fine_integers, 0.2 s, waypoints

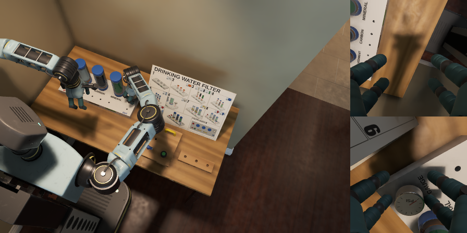R 559 -97 61, 0 0 -100, -87 49 0, 48, tips 19 -32 131, 19 32 131, -19 30 130, -19 -31 131. L 341 32 311, 0 -1 -100, -94 -33 0, 56, tips 19 36 130, 19 -36 131, -19 -36 131, -19 36 131. Base. Camera -35 -456 1322, 41 9 -91, 36 -93 8
55925,-9690,6079,-15783,27149,-53,4765,1863,-3197,13108,1857,3188,13135,-1857,2954,12986,-1857,-3147,13088,34108,3161,31093,25571,-18188,55,5572,1909,3598,13036,1857,-3594,13056,-1857,-3583,13082,-1857,3565,13095,0,0,0

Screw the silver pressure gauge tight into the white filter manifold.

56765,-9968,6053,-21886,22520,-35,4820,1863,-3220,13110,1857,3229,13138,-1857,3001,12995,-1857,-3168,13065,34132,3163,31083,25483,-18342,-76,5602,1871,3662,13030,1857,-3663,13058,-1857,-3602,13079,-1857,3548,13098,26,-27,0
